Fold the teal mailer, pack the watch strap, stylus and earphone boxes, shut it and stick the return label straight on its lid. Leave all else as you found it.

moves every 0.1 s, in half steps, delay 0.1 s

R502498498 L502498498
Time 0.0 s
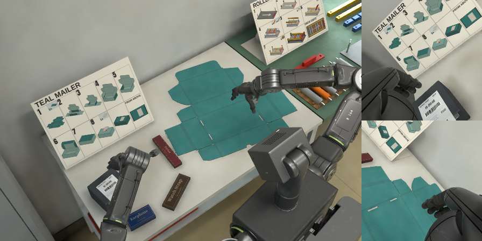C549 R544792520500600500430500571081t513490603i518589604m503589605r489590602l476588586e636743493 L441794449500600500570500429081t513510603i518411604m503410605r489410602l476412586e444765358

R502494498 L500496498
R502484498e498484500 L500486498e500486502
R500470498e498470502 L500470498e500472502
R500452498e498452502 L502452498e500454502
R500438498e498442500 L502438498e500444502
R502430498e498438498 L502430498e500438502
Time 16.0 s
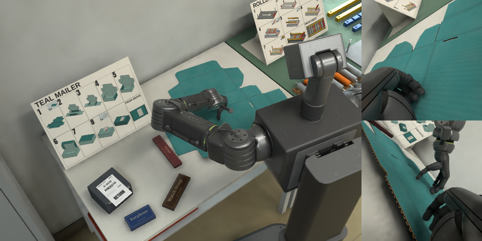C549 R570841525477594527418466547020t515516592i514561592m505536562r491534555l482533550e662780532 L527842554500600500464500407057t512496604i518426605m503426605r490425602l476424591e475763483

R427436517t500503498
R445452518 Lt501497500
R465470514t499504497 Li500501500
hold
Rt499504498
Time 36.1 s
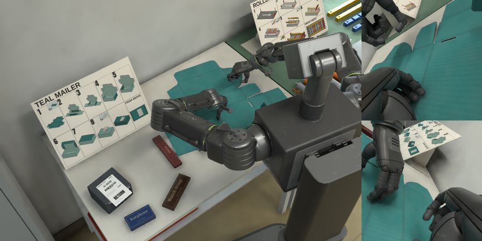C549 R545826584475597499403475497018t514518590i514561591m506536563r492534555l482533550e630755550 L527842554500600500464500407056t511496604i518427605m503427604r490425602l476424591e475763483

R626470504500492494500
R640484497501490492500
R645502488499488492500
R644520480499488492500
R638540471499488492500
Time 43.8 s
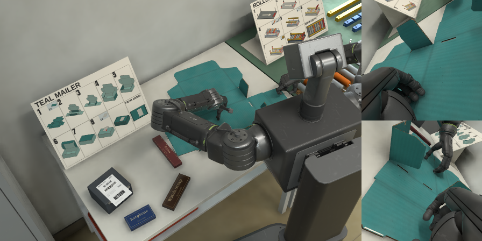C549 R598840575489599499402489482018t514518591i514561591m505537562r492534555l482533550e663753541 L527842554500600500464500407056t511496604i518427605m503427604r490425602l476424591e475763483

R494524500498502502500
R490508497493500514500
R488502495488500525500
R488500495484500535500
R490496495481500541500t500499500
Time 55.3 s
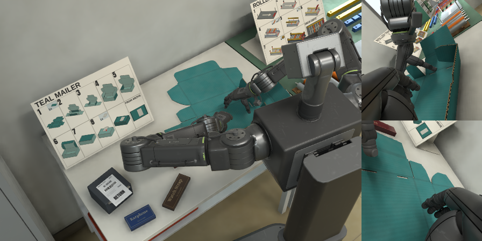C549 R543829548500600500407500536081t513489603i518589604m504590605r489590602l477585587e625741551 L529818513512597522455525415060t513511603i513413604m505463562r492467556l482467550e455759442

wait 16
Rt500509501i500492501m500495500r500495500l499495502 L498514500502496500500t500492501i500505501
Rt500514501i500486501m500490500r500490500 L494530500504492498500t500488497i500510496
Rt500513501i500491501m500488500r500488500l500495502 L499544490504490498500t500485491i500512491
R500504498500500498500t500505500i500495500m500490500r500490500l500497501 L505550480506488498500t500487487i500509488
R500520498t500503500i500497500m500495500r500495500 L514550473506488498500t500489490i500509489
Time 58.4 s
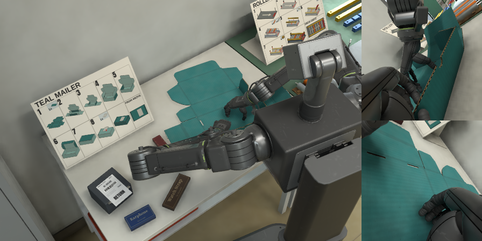C549 R542842548500600500407500536055t512505604i517573605m503574605r490575602l478574592e623753550 L529832517511595529466531411006t515474589i515447589m506464560r492466554l482467549e459772442

Rt500498500i501502500 L486490537t498510501i499495501m500500502r500500501
Ri501503500 L498492506i500500499
Rt500498500m501502501 L510488475
L513464455496506502500t499500500
L505438450496512500500t500497500
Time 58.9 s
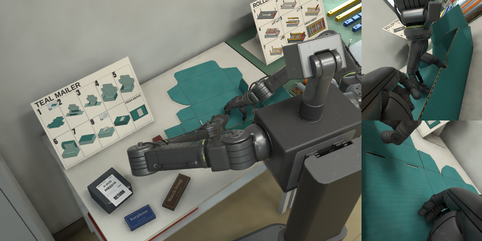C549 R542842548500600500407500536056t513505604i518573605m503573605r490575602l478574592e623753550 L528829519511595529466531411024t513488591i514438591m506464563r492466555l482467550e458770444

Ri500504500 L478428466503516490500t501495500
Rm500503502 L451434487514518477500
L423448507524518466500
Rt500498501i500505501 L406458524529518462500
L389472541527518462500
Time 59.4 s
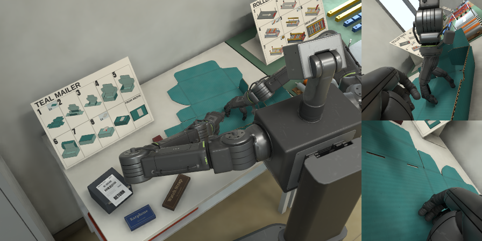C549 R542842548500600500407499536056t513505604i518573605m503573605r490575602l478574592e623753550 L522818516524591534462541417019t514483591i514438591m506464563r492466555l482467550e455761433

Ri500505500 L378484556522520465500
Rt500497500m501504501 L373498574516518473500
Rt500498500i500505499m501502501 L374510588507516482500e502518556
Rt500505500i500498500m500499500 L383524598496514498500e504516586
Rt501513499i500493500m500498500 L397538603487512513500e509510609
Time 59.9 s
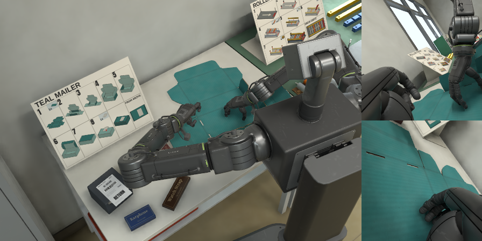C549 R542842548500600500407500536058t512504605i518578605m503572605r490575602l477575592e623753550 L499815528545580540462558428019t514483591i514438591m506464563r492466555l482467550e455761430

Rt501517499i500491500m500497500 L415552603480510527500e514498623
Rt501515500m501498501 L431560600476508536500
Rt501512500i500492501 L448566591473506544500
Rt501508500i500494501m501499501 L460568582471504548500
Rt500506500i500496501 L473572572473504550500
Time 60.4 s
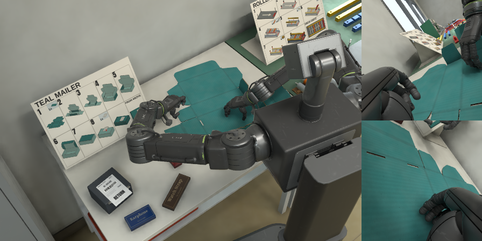C549 R542842548500600500407500536057t512505604i518576605m503573604r490575602l477575592e623752550 L484827546533591525448540424019t514483591i514438591m506464563r492466555l482467550e457762452

Rt500505500i500497500m500500501 L484570565475504548500
Rt500504500 L491552545481502539500
Rt500503500i500498500 L496530528
Rt500502501
Rm500501501
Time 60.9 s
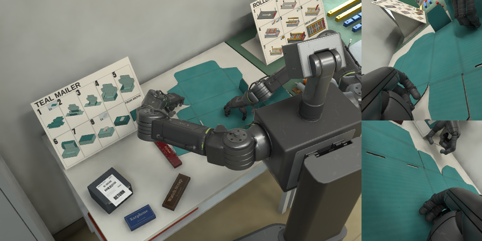C549 R542842548500600500406500535058t513504604i518576605m503573604r490575602l477575592e623753550 L480837555509599511440515422019t514483591i514438591m506464563r492466555l482467550e465759471

L502500502
hold
Rt500501500 L504506502
L504530502497502508500
Rt500502500 L504554502493502514500
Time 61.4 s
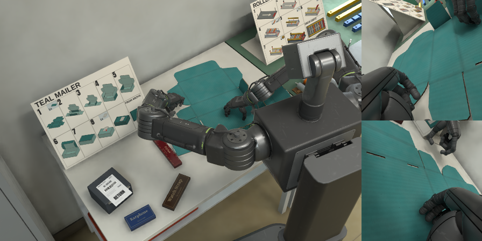C549 R542842548500600500407500536057t512505604i518576605m503573604r490575602l477575592e622752550 L480838556508599511440514422019t514483591i514438591m506464563r492466555l482467550e465759472

L504558502
L506544502
Rt500501500 L508524503500500498500
L510508505507500488500
L514502505512500475500
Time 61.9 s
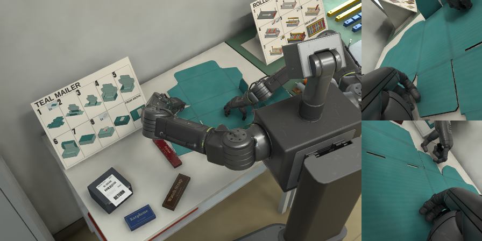C549 R542842548500600500407500535058t512505604i518576605m503573604r490575602l477575592e623753550 L481846556504600509438509422019t513483590i514439591m506464563r492466555l482467550e468763475

L512500507516500463500
L510496505519500455500
L506492502521498453500
L506490502519500461500t502497500
L506488502514500473500t501500500i500502500
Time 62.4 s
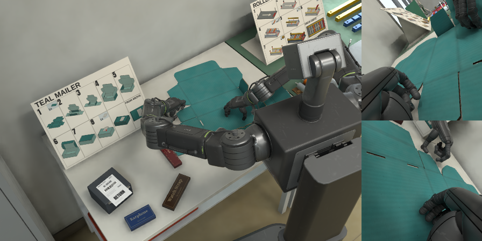C549 R542842548500600500407500536058t512504604i518576605m503573604r490575602l477575592e623753550 L483844557527595519443531424021t512485590i514439591m506464563r492466555l482467550e469771472

L508482503509500483500t502500500i501505501
L512474505
L514464507i501505500
L520456507t502499499i500501499
L523454510t502495499i500502499m500500499
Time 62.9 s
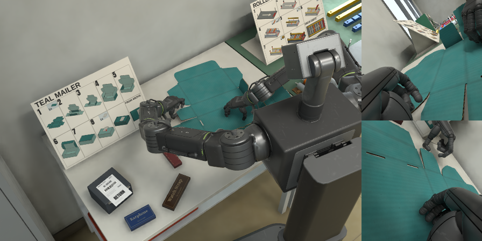C549 R542842548500600500407500536058t512504604i517576605m503572604r490575602l477575592e623753550 L483839557535591523447540425020t511487591i515444592m506464563r492466555l482467550e469774470

L525456512500500500500t502494499i500503499m500500498r500500499l500500499
L510470505i500501499
L494488498498500502500t502498500i499496500m499500500l501500500
L480516493498500504500i499493501m500500501r500500501l500500501
L477538490i499494501l500500501
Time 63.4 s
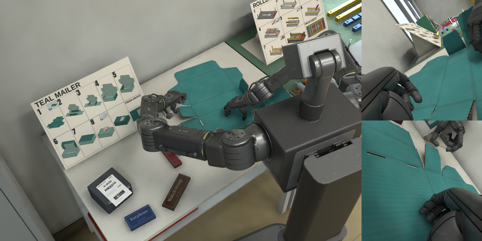C549 R542842548500600500407500536058t512504604i518576605m503573604r490575602l477575592e623753550 L485833558535591523446539425016t513482590i514444591m505464561r492466555l482467549e466769468

L479552491
L485558491498500502500
L494548498
L506536502
L521520509
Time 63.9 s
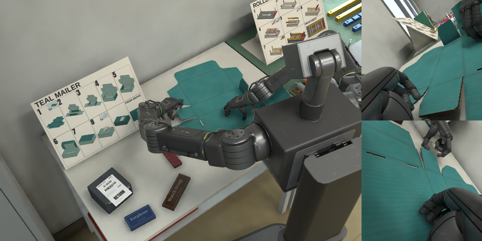C549 R542842548500600500407500535058t512504604i518576605m503573604r490575602l477575592e623753550 L481842556534592522446538425018t514482590i514439591m506464562r492466556l482467550e470774470

L533508514500500502500
L537494516500500504500
L535478516500500504500
L535456516498500506500
L541440519497500508500
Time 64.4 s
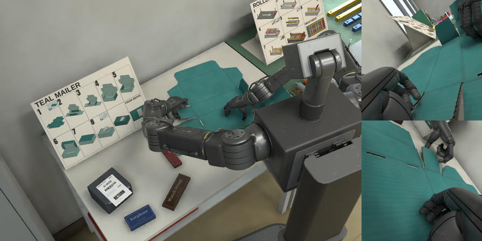C549 R542842548500600500407500535058t512504604i518576605m503573604r490575602l477575592e623753550 L487841559531593521445536425018t513482590i514439591m506464562r492466556l482467550e469772471

L551438521495500510500
L560446526495502512500
L568462529501510518500t501500500
L574476529505520522500
L574492529505520520500
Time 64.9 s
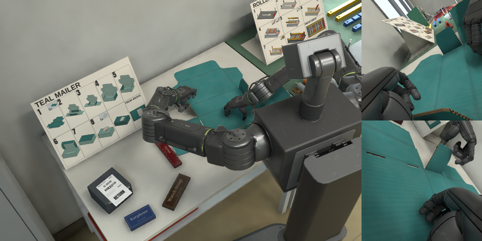C549 R542842548500600500407500536058t512504604i518576605m503573604r490575602l477575592e623753550 L496832563524595519441530425019t514483590i514439591m506464562r492466556l482467550e467764473

L570504529
L566518528502506506500
L558526526504502498500t502497499
L541524519
L523514510
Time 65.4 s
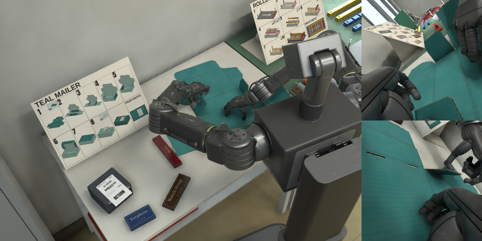C549 R542842548500600500406500535058t512504604i518576605m503573604r490575602l477575592e623753550 L509834568520596520433528431018t514482591i514439591m506464562r492466556l482467550e474764481

hold
hold
hold
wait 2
Lt499500500
L500502502
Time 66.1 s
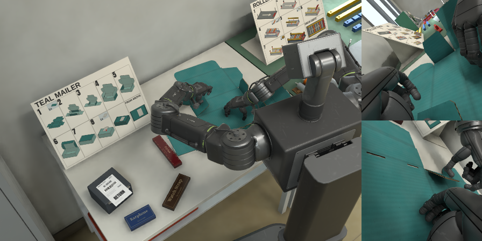C549 R542842548500600500407500535058t512504604i518576605m503573604r490575602l477575592e623753550 L510835569520596521433529431018t514482590i514439591m506464562r492466556l482467550e474765482

hold
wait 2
L512516507504500498500
L519532509506500494500t500501500
L525544512507500492500
L521546509506498494500
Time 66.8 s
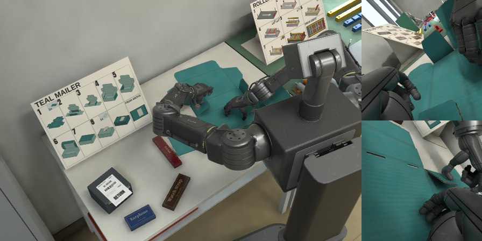C549 R542842548500600500407500535058t512504604i518576605m503573604r490575602l477575592e623753550 L512838570522595522434531432018t514482590i514439591m506464562r492466556l482467550e475767482

L514536507
L508520503
L502504500
L500494500
L490476497496500504500t501501502
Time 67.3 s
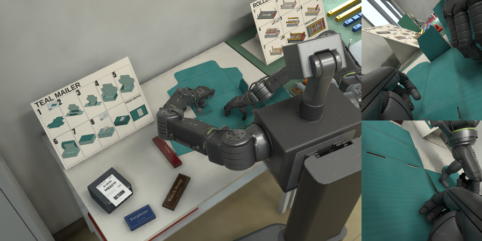C549 R542842548500600500407500536058t512504604i517576605m503573604r490575602l477575592e623753550 L514842571523594525435533432018t513482589i514439591m506464562r492466556l482467550e479773482

L478456493491500507500
L463440486489500511500
L453438479487500511500
L451444479
L457450481
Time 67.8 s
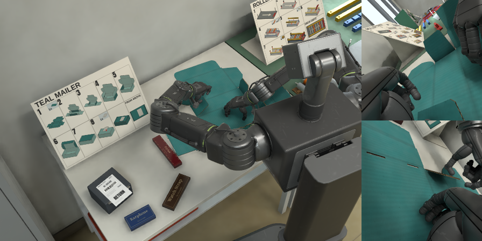C549 R542842548500600500406500535058t512504604i518576605m503573604r490575602l477575592e623753550 L508833568518596520433527430019t514483591i514439591m506464562r492466556l482467550e474763482

L463456484
L467460486
L477468488505490492500t500500499
L487476491511478485500
L494482494517468479500
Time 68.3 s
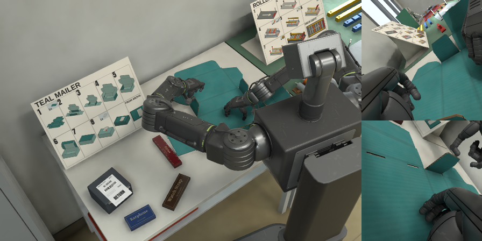C549 R542842548500600500406500535058t512504604i518576605m503573604r490575602l477575592e623753550 L502825565518596519435526429019t514483591i514439591m506464562r492466556l482467550e468756478

L498484494521462479500
L498488494521460479500
L499488492521458483500
L501488490519456485500
L501488490517452489500
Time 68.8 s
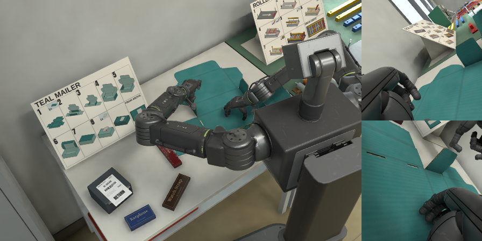C549 R542842548500600500407500535058t512504604i518576605m503573604r490575602l477575592e623753550 L501822564523590537459543420019t514483590i514439591m506464562r492466556l482467550e463760467

L503488488511450493500
L505488488504450496500
L505490488494452500500
L505492488486452503500
L503494488478454505500
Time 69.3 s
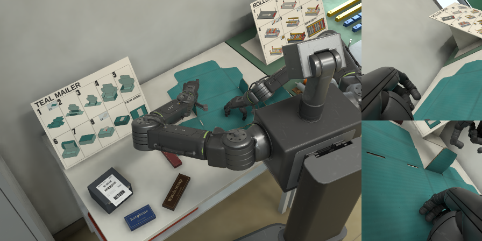C549 R542842548500600500407500536058t512504604i518576605m503573604r490575602l477575592e623753550 L502819562511588547491548413019t514483590i514439591m506464562r492466556l482467550e461759464

L503496486472456504500
L501498486468460504500
L501498486464464502500
L501498488460466499500e523442548
L501498490460466497500e527442550
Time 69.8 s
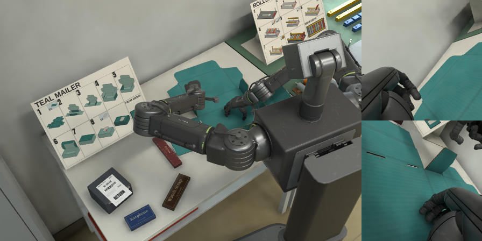C549 R542842548500600500407500535058t512504604i518576605m503573604r490575602l477575592e623753550 L501819559500595532513532406019t514483590i514439591m506464562r492466556l482467550e463751470

L503498490458468495500
L501498490458468493500
L501498490458470493500
L501500490460472491500
L502500494470478494500
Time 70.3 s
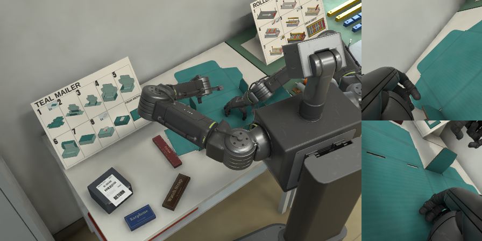C549 R542842548500600500407500535058t512504604i518576605m503573604r490575602l477575592e623753550 L501819556500600505534505406019t514483590i514439591m506464562r492466556l482467550e468742478

hold
hold
hold
hold
L500500500
hold
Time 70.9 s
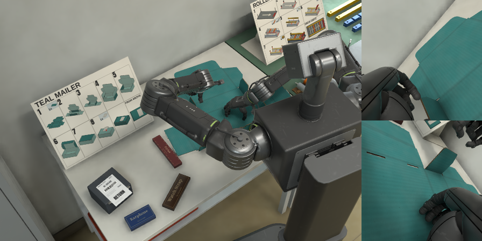C549 R542842548500600500407500535058t512504604i518576605m503573604r490575602l477575592e623753550 L501819555502600495541495409019t514483590i514439591m506464562r492466556l482467550e470739481

Lt500503504i499493503m499499504r500500501
Lt500516511i500478506m499491519r499499512l501501503
Lt500531510i502462502m498462534r498480535l499494525
Lt499541497i504463496m499434525r497443538l495466538
Lt497532489i503477493m499437507r499431520l491434520
Lt498518489i503488494m499461494r500444497l491435495
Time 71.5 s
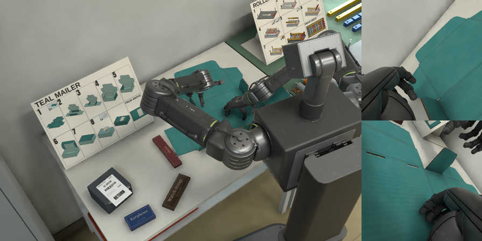C549 R542842548500600500407500535058t512504604i518576605m503573604r490575602l477575592e623753550 L501819555502600495541495409081t514520599i516398594m504415599r489432598l479450585e470739481

Lt500506494m500485494l495461481
Lt501502497r500489494l500487488
L500506500i500499500l502496495
L500534500t500501499
L500566498500500498500e507536511
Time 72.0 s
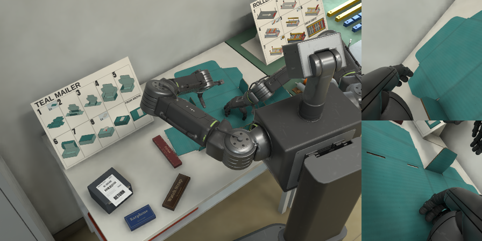C549 R542842548500600500407500535058t512504604i518576605m503573604r490575602l477575592e623753550 L501819555502600495541495409081t513531589i518390590m504389591r490390588l474396571e470740481

L500584496e509546511
L500582496e511546513
L503564492
L505542490
L507518486
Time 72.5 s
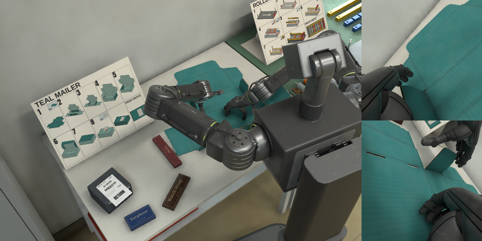C549 R542842548500600500406500535058t512504604i518576605m503573604r490575602l477575592e623753550 L502833554503600495541494409081t513531589i518390590m504389591r490389588l474395569e472747483

L509502483
L509488481
L511480479
L514470471
L519464461
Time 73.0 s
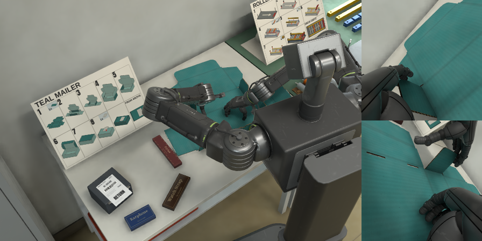C549 R542842548500600500406500535058t512504604i518576605m503573604r490575602l477575592e623753550 L503832551502600495541495409081t513531589i518390590m504387590r490389588l474394569e471748482

L521462453m500504502
L526464446e485478479
L526472440m500507504e487480481
L528480436m500509505
L530492434m500511506
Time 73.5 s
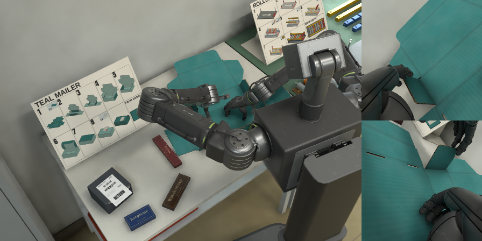C549 R542842548500600500406500535058t513504604i518576605m503573604r490575602l477575592e623753550 L507825542502600496541496409081t513531589i518390590m503382586r490389588l474394569e467743478

L532500434m500514508
L530512434m500515508
L530520434m500516509
L526526444m500516509e494516494
L521528453m500517509e498516498
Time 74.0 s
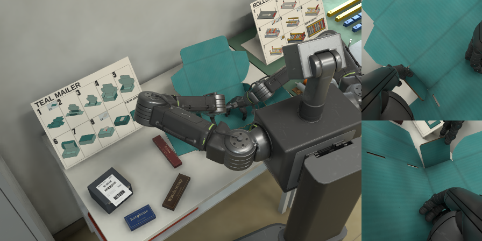C549 R542842548500600500407500536058t512505604i518577605m503573604r490575602l477575592e623753550 L513825528501600498541498409081t513531589i518390590m503385587r490389588l474394569e465745474

L512526471m500518509e502510502
L507522484m500516509
L502516494
Lm501503504
Lm501498501
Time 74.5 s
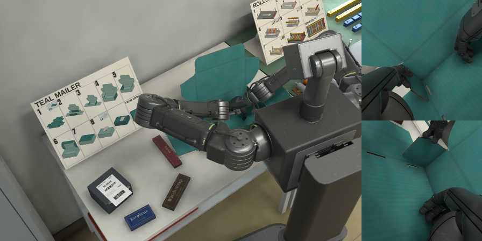C549 R542842548500600500407500536058t512505604i518577605m503573604r490575602l477575592e623753550 L515827525502600497541497409081t513531589i518390590m503402596r490389588l474394569e465746474

Lm501494500
Lm500491498
L500508502498500500500m500489497
L500514500500500500500m500487496
L500520498504500502500m500487496
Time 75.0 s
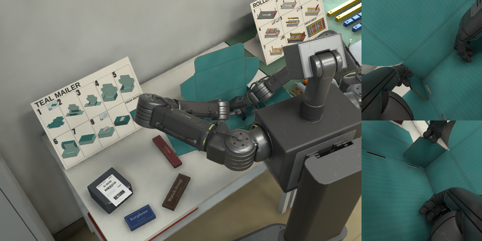C549 R542842548500600500407500536058t512505604i518577605m503573604r490575602l477575592e623753550 L515827524501600497541497409081t513531589i518390590m503398594r490389588l474394569e465746474

L500526498508500505500m501489496
L500526500510496505500m501491498
L502526504506490502500m501497500
L508520507502480500500m500504505
L513516511498470498500m500509507e531510542
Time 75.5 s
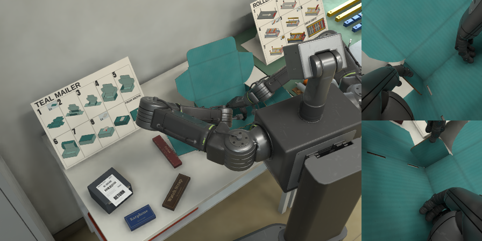C549 R542842548500600500407500536058t512505604i517577605m503573604r490575602l477575592e623753550 L516829524497600506544506410081t513532589i518390590m504377583r490389588l474394569e465750474

L517514515496462498500m500512509e548478567
L517512519496456498500m501514510e572452589
Re500516498 L515512521496454498500m501516511e584438592
L513510523496454500500t503500500m501518511e587438584
L509510521496460500500t504500500m502517510e576452565
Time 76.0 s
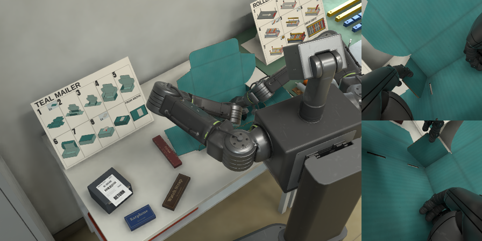C549 R542842548500600501407500536058t512505604i517577605m503574604r490575602l477575592e623753550 L518829526496600506565507424081t509531589i518390590m502383587r489389588l474394569e475746486

L505510516496472498500t506500500m503515508
L503510512496484498500t507500500m503511506
Lt508500500m503506504
Lt508500500m502502502
Lm502499501
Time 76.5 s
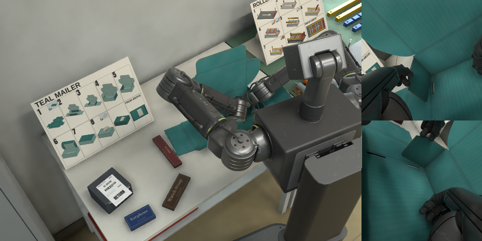C549 R542842548500600500407500536058t512505604i517577605m503573604r490575602l477575592e623753550 L519829528496600505575507435081t511531588i518390590m503398595r489389588l474394569e484739494

Lt507500501m502497500
L502512506m502496500
L501514508498496498500m503495499
R508504501502498506500 L501514508496494498500m503495499
R514464501507496518500e558502500 Lm503496499
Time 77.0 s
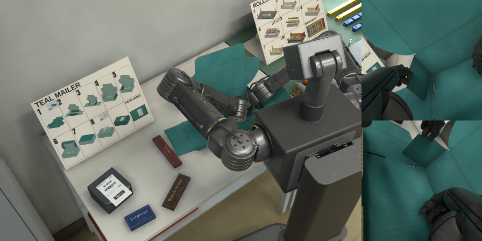C549 R542842548500600501407500536058t512505604i517577605m503574604r490575602l477575592e623753550 L519829528495600505576507435081t513531589i518390590m503392592r489389588l474394569e484739494

R524422506510494533500 L501514508m504498500
R533386510513492545500t501498500 Lm503500501
R547372511515490549500 Lm499500500
R561374516515490551500t500499500 Lt503500500
R577382523515490549500 Lt503500499m498501499
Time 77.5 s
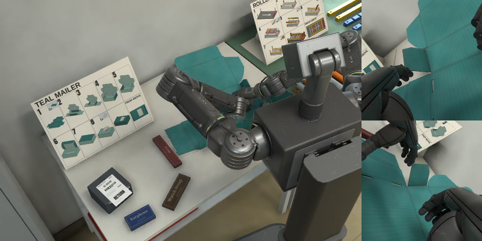C549 R548824550474596508408473530057t513505604i518575605m503574605r490575602l477575592e647753548 L520830529498600502577503436081t514531589i518390590m505389591r489389588l474394569e484739494

R592394532513490549500
R606406539511488545500 Lt502500500
R619422544509488539500
R631440549508486531500
R639460551507486520500
